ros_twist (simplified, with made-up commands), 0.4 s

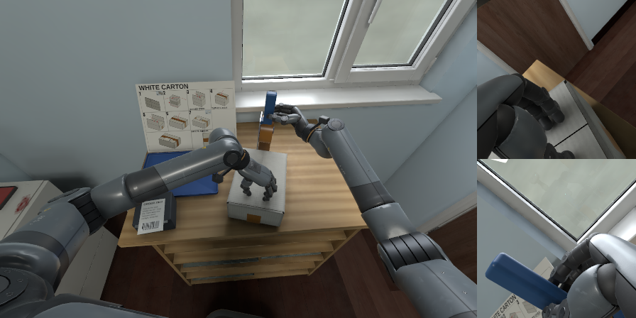R 735 -6 265, 4 100 1, 100 -4 3, 16, tips 14 29 123, 25 60 124, 6 62 124, -14 63 122. L 485 10 120, 0 -1 -100, 3 100 -1, 37, tips 17 -22 123, 26 -74 125, 6 -76 124, -15 -78 121. Base. Camera 128 12 681, 66 11 -74, 16 -99 0

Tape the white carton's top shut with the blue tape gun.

right_twist: {linear: {x: -0.004, y: -0.004, z: 0.001}, angular: {x: 0.02, y: 0.55, z: 0.02}}
right_gripper: {position: 0.001}
right_thumb: {thumb_x: 0.007, thumb_y: 0.002, thumb_z: 0.001}
right_index: {index_x: 0.001, index_y: 0.002, index_z: 0.001}
right_middle: {middle_x: 0.000, middle_y: 0.000, middle_z: 0.000}
right_ring: {ring_x: 0.000, ring_y: -0.002, ring_z: -0.001}
left_twist: {linear: {x: 0.000, y: 0.000, z: 0.000}, angular: {x: 0.00, y: 0.00, z: 0.00}}
left_gripper: {position: 0.043}
left_thumb: {thumb_x: 0.000, thumb_y: 0.000, thumb_z: 0.000}
left_index: {index_x: 0.000, index_y: 0.000, index_z: 0.000}
left_middle: {middle_x: 0.000, middle_y: 0.000, middle_z: 0.000}
left_ring: {ring_x: 0.000, ring_y: 0.000, ring_z: 0.000}
cmd_vel: {linear: {x: 0.000, y: 0.000}, angular: {z: 0.000}}
